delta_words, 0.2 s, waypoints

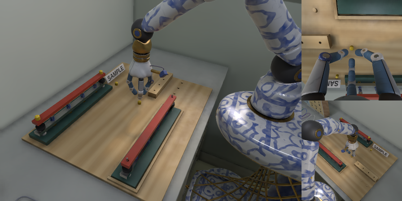R -12 498 697, 0 100 0, -82 0 -57, 21, tips 0 -19 147, 16 9 146, -16 9 147. Base. Camera 564, 4 61 79, 100 -6 0

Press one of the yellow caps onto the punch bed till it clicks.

R right 1 down 37 tipnear 1 tipleft 1 open 1t500499500i500500500m499500500 B500500500
